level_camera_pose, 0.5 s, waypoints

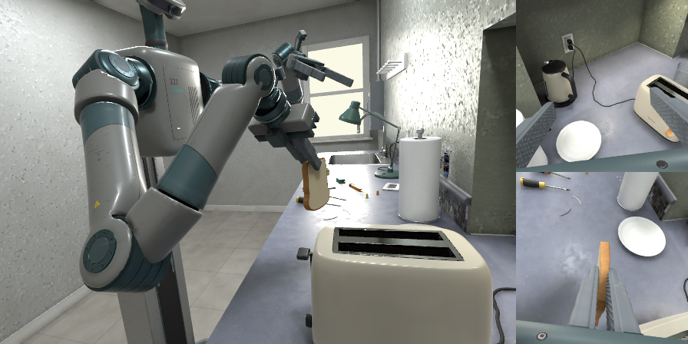R 113 121 624, 48 70 53, 78 -5 -63, 11. L 247 -83 892, 51 45 -73, -77 -12 -62, 128. Camera 1336, -2 20 98, 100 9 0
R528530406548570553578495437011 L562479473551545427423488438128

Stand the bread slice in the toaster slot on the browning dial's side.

R539525375569571515523498403010
